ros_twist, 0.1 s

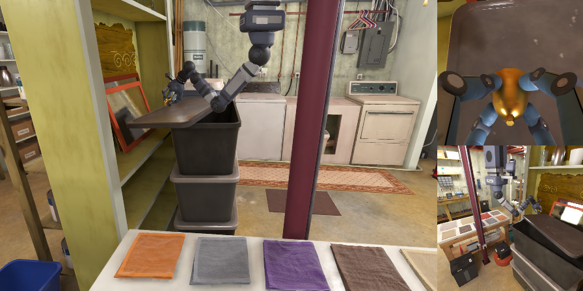R 300 473 420, 34 53 -78, 31 -84 -44, 35, tips 0 -23 146, 24 0 146, 0 28 146, -28 0 146. Base. Camera -1227 362 677, 93 -12 -35, -13 -99 0

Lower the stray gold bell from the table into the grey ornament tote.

twist: {linear: {x: 0.000, y: 0.000, z: 0.000}, angular: {x: 0.00, y: 0.00, z: 0.00}}
gripper: {position: 0.020}
thumb: {thumb_x: 0.000, thumb_y: 0.000, thumb_z: 0.000}
index: {index_x: 0.000, index_y: 0.000, index_z: 0.000}
middle: {middle_x: 0.000, middle_y: 0.000, middle_z: 0.000}
ring: {ring_x: 0.000, ring_y: 0.000, ring_z: 0.000}
cmd_vel: {linear: {x: 0.025, y: -0.061}, angular: {z: -0.49}}
